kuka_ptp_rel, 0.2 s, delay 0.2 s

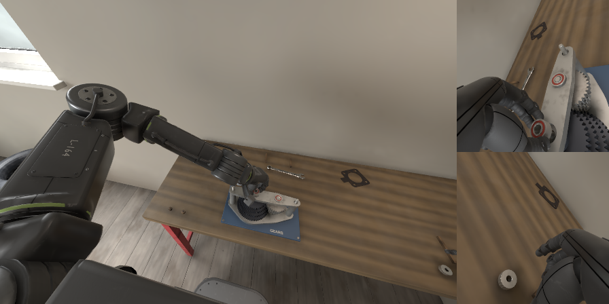R joints 101 98 -130 72 141 -45 -80, 350 -616 876, 1 0 -100, 91 41 0, 60, tips 13 -10 103, 13 89 104, 5 36 62, -8 34 55, -18 33 50. L joints 98 30 -115 125 46 -50 70, 416 -8 957, 0 0 -100, -71 70 0, 17, tips 12 -24 104, 20 -53 105, 6 -53 105, -8 -36 47, -18 -35 43. Torso joints 753. Base. Camera 131 17 1424, 67 16 -72, 23 -97 0

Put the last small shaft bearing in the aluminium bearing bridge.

R: GRIP(60.5)
L: PTP_REL {A1 -0.67, A2 -0.14, A3 -0.12, A4 -0.25, A5 -0.78, A6 -0.01, A7 0.22}
L: GRIP(2.2)
